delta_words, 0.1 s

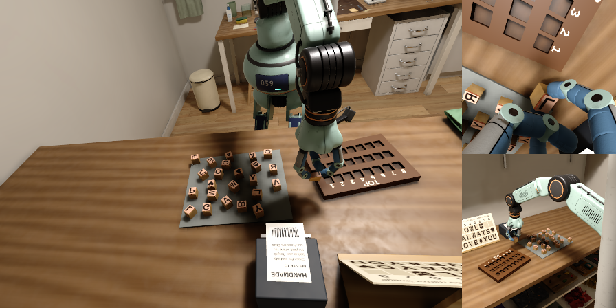R 124 448 383, -1 100 -3, 2 -3 -100, 29, tips 0 28 102, 17 9 146, -18 8 146. Camera 1356, -12 68 72, 98 17 0

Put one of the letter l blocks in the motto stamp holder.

R right 20 up 7 away 16 tipaway 1 ccw 23 tipright 4 close 15t500500499i489498495m512499495
